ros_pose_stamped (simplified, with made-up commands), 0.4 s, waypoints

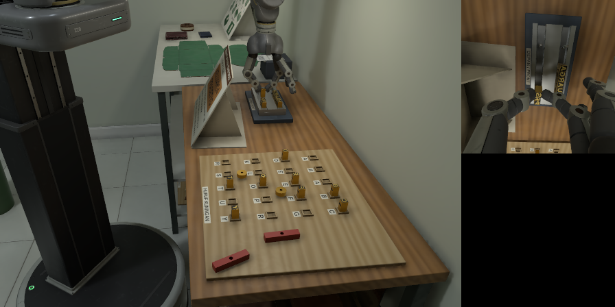R 413 459 920, 0 0 -100, 85 53 0, 9, tips 0 -16 176, 30 94 177, 0 16 178, -30 94 176. Base. Camera 842 -622 1372, -38 76 -53, 89 45 0
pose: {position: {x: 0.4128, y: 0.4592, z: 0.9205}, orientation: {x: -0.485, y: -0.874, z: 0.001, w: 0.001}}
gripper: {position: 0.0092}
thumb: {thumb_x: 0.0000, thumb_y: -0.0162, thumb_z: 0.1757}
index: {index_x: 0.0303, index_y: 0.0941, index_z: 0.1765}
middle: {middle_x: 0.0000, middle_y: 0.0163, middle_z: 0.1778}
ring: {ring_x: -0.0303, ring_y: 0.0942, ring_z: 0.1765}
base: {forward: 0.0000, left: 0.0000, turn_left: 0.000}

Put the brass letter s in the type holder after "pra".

pose: {position: {x: 0.4126, y: 0.4571, z: 0.8962}, orientation: {x: -0.484, y: -0.875, z: 0.005, w: 0.003}}
gripper: {position: 0.0000}
thumb: {thumb_x: 0.0000, thumb_y: -0.0045, thumb_z: 0.1709}
index: {index_x: 0.0303, index_y: 0.0940, index_z: 0.1766}
middle: {middle_x: 0.0000, middle_y: -0.0025, middle_z: 0.1700}
ring: {ring_x: -0.0303, ring_y: 0.0941, ring_z: 0.1766}
base: {forward: 0.0001, left: 0.0000, turn_left: 0.000}
